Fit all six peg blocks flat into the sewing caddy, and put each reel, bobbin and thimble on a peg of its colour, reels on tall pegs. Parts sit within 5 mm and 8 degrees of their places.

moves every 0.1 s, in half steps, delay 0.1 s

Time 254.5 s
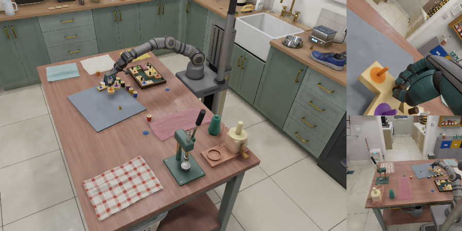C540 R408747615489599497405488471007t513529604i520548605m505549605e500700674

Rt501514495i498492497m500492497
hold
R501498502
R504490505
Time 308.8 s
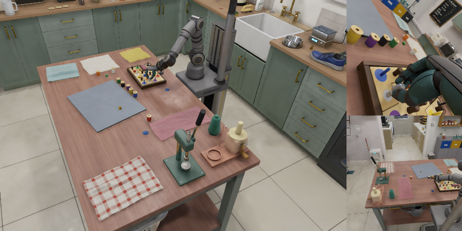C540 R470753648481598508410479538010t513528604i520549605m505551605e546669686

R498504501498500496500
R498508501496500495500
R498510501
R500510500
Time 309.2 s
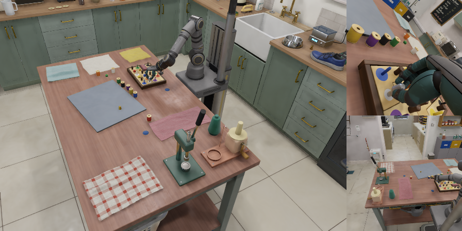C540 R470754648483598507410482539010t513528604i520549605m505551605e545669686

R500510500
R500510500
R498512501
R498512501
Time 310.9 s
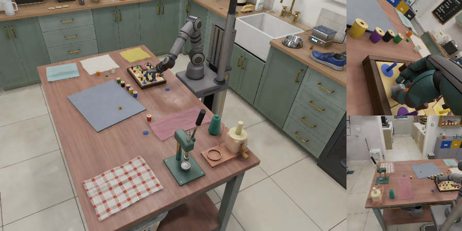C540 R470758648483598506410482539015t513525604i520552605m505554605e542669686

R489462485499498498500
R478454468501492497500
R463464442501480497500
R451480423501470497500
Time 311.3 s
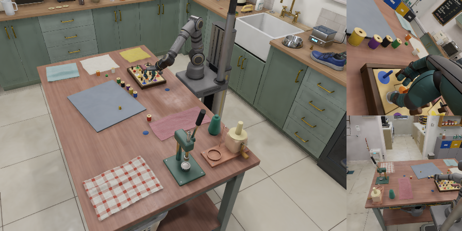C540 R469752645484598506409483537024t513521604i520558605m505558605e544669686

R444494411499462498500e429518490
R443500409499458498500
R444502411499456498500
R445502410499456498500
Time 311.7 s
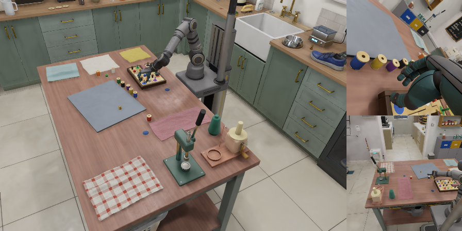C540 R460750630485599504403484517024t513521604i520558605m505558605e533672684

R445502410499456498500
R444502411499456498500
R444502411499456498500
R443500409499456498500
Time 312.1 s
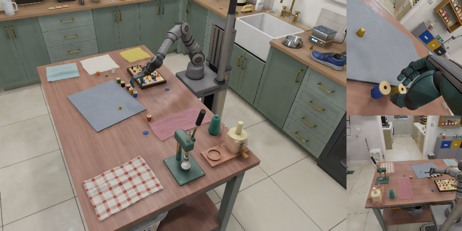C540 R450750613486599500402486489024t513521604i520558605m505558605e520678681

R445500408497456499500
R445500410497456499500
R445502408497456499500
R444502411500458500500
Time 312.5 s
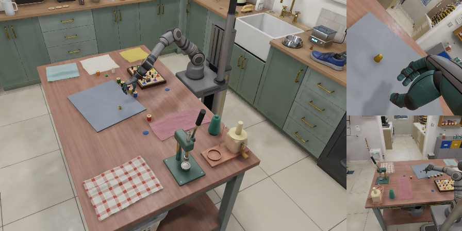C540 R440750596488599496408488463024t513521604i520558605m505558605e509689675

R448510416500464500500
R454516426500474500500
R469526450498484501500
R485530474
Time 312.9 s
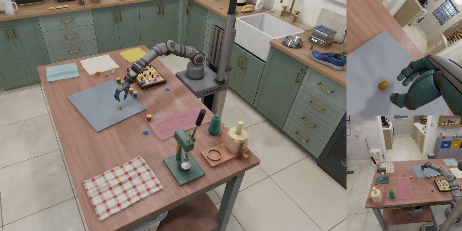C540 R431752580490599495419489443024t513521604i520558605m505558605e501707664

R494520492498498501500
hold
hold
hold
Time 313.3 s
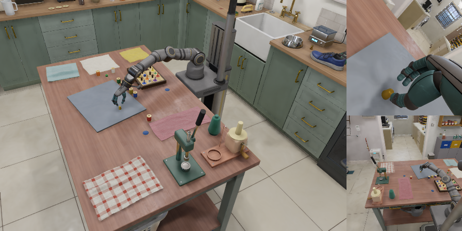C540 R429756576491599494421489440024t513521604i520558605m505558605e501713659

hold
hold
hold
R501496502
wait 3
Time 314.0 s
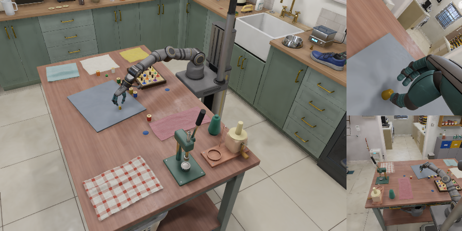C540 R429755576490599493421488440024t513521604i520558605m505558605e501713659

R499506503
R499514503
R498524501
R500530500
R500530500
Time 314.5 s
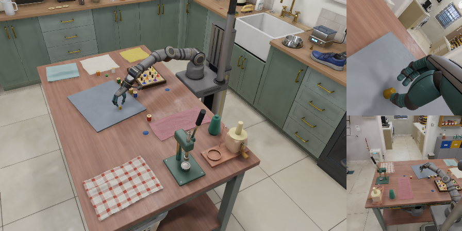C540 R429758577490599493421488440024t513521604i520558605m505558605e501713660

R501524502
hold
hold
R498500501498500501500
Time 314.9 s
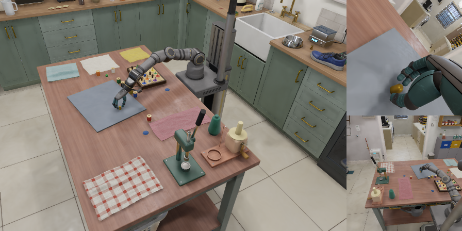C540 R429763577490599494421488440024t513521604i520558605m505558605e500714660

hold
hold
R501500502t500502500i500498500m500498500
R501502502t500504500i500495500m500496500
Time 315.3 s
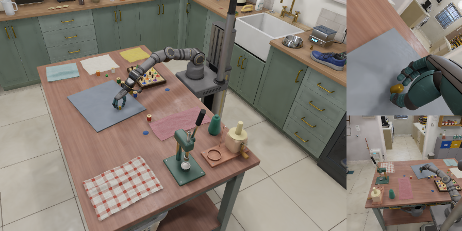C540 R428763576490599493421488440024t513521604i520558605m505558605e500714660

hold
Rt499503500i500495500m500496500
Rt499503500i500496500m500496500
R501500502m500496500
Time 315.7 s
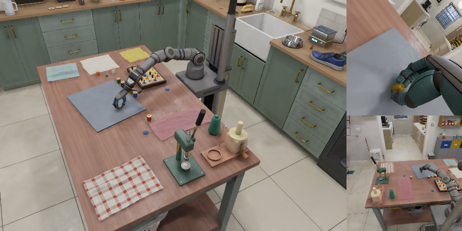C540 R429763577490599493421488440015t513525604i520552605m505554605e500714660

Rt500503500
Ri499498500m500499500
Rt501504499i499497499m500499499
Rt500502499i500498499
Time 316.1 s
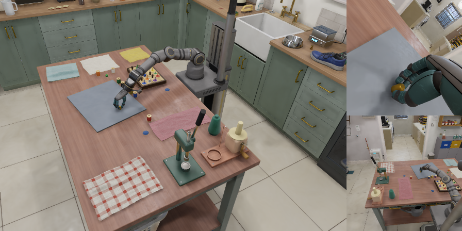C540 R429763577490599493421488440011t513527604i520550606m505551605e500714660

Rt500503499i500497499m500498499
R498498501
R498486501t500504499
R501472502e499496503
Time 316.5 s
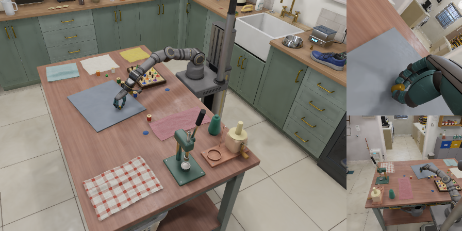C540 R429763577490599493421488440010t513527604i520549605m505551604e500714660

R503448507500502500500e501484508
R503430518500506500500m500498500
R508424546500514500500t500505499
R514434576500522500500
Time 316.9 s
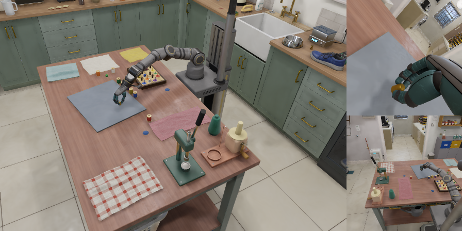C540 R429754578490599493419488442010t513527604i520549605m505551605e500712661

R519460605500530500500
R523482618500534500500i499497500m500497499
R525498624501536497500t501505499
R525500624501536497500i499496499e548428564
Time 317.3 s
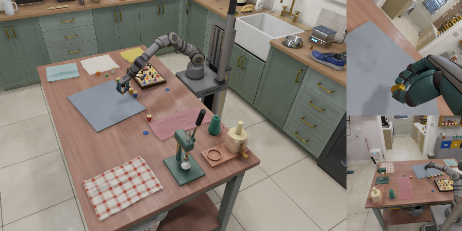C540 R433747597488599495410487458009t512528604i520549606m505550605e504694675

R525500622501536497500t501506499
R525500622500536500500
R525500622500536500500
R525500622500534500500
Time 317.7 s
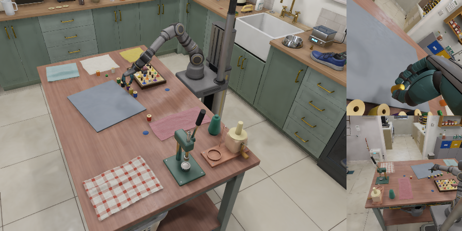C540 R437747620488599497403487480009t513527604i520549605m505550605e514681686

R522500621501536497500
R522500621501536497500
R522500621501536497500
R524500620502536499500
